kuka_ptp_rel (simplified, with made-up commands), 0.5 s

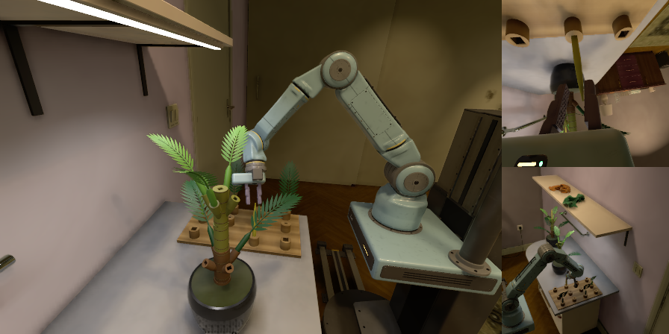R joints 3 36 5 105 22 66 -148, 533 121 932, -16 57 -80, -97 -25 1, 24. Torso joints 499. Base. Camera 470 763 1313, 13 -91 -38, -99 -15 3

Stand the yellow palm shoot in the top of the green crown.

PTP_REL {A1 -0.44, A2 0.68, A3 0.27, A4 0.51, A5 1.25, A6 -2.02, A7 0.33}
